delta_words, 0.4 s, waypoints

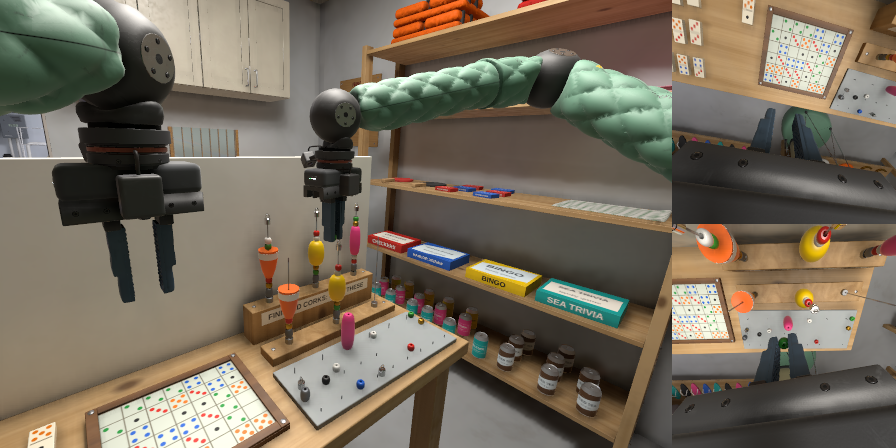R -1 164 570, 1 100 0, 63 0 78, 12. L -189 144 299, 0 100 0, 77 0 63, 24. Camera 401, 1 25 97, 100 -3 0

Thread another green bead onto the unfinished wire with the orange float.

R left 73 up 3 near 20 cw 11 close 12 L right 0
